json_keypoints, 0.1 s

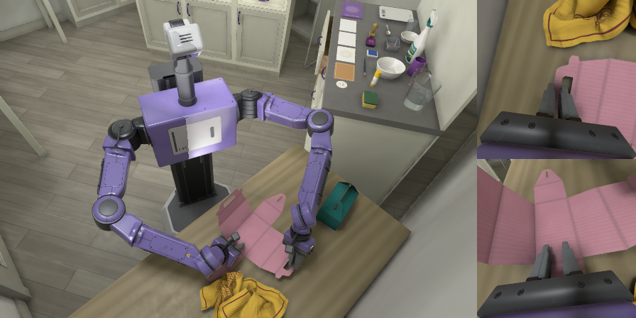R 497 26 840, -32 64 -70, 89 45 1, 24. L 645 181 872, 40 -19 -90, -85 -43 -29, 13. Base. Camera 867 -153 1916, -55 24 -80, 37 93 3
{"right": {"points": [535.1, -50.2, 923.7, 477.2, 16.4, 839.5, 516.1, 36.2, 839.7]}, "left": {"points": [596.6, 203.8, 979.4, 631.1, 174.3, 867.1, 659.1, 188.5, 876.7]}, "base": [0.0, 0.0, 0.000]}

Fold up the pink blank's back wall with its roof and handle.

{"right": {"points": [534.4, -49.5, 918.6, 476.5, 16.3, 833.8, 515.6, 36.1, 833.8]}, "left": {"points": [563.4, 199.1, 995.2, 621.4, 170.1, 893.1, 644.8, 181.9, 907.4]}}
